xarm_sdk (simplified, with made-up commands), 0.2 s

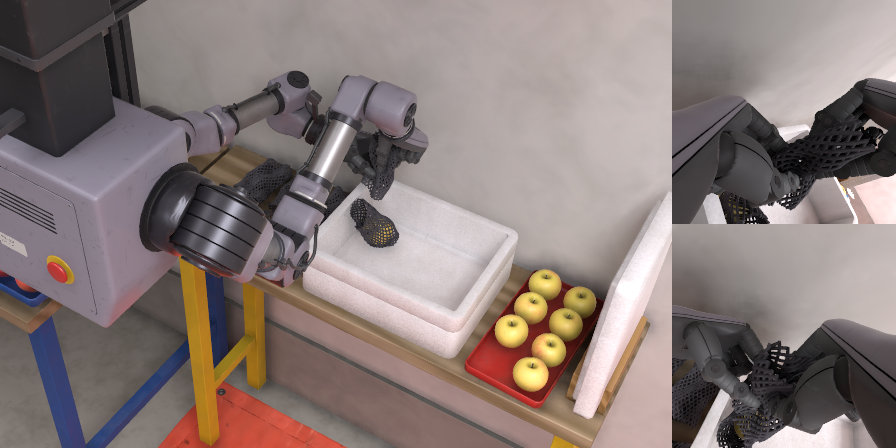R 604 -177 222, -12 21 -97, 98 -12 -15, 1, tips 15 35 124, 21 52 126, 5 51 125, -12 41 58, -27 38 53. L 607 -156 193, -52 -84 -18, -85 47 25, 3, tips 14 -36 124, 21 -55 125, 5 -54 126, -11 -40 64, -27 -38 58. Base. Camera -650 -794 1376, 63 36 -69, 53 -85 3
right.set_servo_cartesian([603.9, -177.1, 222.0, -171.4, -11.2, 81.3])
right.set_gripper_position(13)
right.move_thumb(14.9, 35.2, 123.9)
right.move_index(20.9, 52.2, 125.5)
right.move_middle(5.0, 51.0, 124.9)
right.move_ring(-11.5, 40.9, 58.1)
right.move_little(-27.3, 38.4, 52.7)
left.set_servo_cartesian([607.1, -156.0, 192.6, 126.6, -72.1, -66.9])
left.set_gripper_position(30)
left.move_thumb(14.4, -36.2, 124.2)
left.move_index(21.1, -55.2, 125.4)
left.move_middle(5.0, -54.1, 125.5)
left.move_ring(-11.4, -40.5, 64.4)
left.move_little(-27.2, -38.2, 58.2)
base.move(0.0, 0.0, 0.0)

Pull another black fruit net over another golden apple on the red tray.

right.set_servo_cartesian([602.6, -180.1, 222.0, -171.4, -11.2, 81.3])
right.set_gripper_position(0)
right.move_thumb(15.4, 38.2, 122.9)
right.move_index(20.9, 47.5, 124.0)
right.move_middle(5.0, 47.6, 123.3)
right.move_ring(-11.4, 40.8, 58.1)
right.move_little(-27.1, 38.5, 52.6)
left.set_gripper_position(502)
left.move_thumb(14.9, -5.7, 125.4)
left.move_index(23.7, -87.3, 126.5)
left.move_middle(5.0, -86.3, 126.7)
left.move_ring(-11.4, -40.5, 64.9)
left.move_little(-27.2, -37.2, 59.2)
